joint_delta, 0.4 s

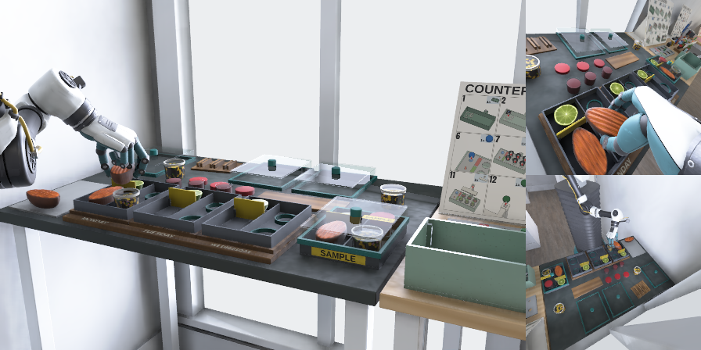R joints 24 2 76 -37 -91 102, 514 -364 99, 26 -5 -96, -18 -98 0, 43, tips 15 18 125, 24 76 126, 6 75 125, -10 41 64, -21 40 58. Torso joints 392. Base. Camera -722 -403 439, 94 -20 -28, -22 -98 -2

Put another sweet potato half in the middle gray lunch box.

R475561527546386626496t500502500i500498500m500499499r500500501l500500499 B500500500
